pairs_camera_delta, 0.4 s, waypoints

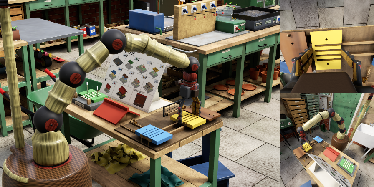R 240 122 2151, 0 93 37, -74 25 -62, 100. Base. Camera 952, -1 -93 -37

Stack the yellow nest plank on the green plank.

position x=-1 y=-17 z=-6 grip=-10
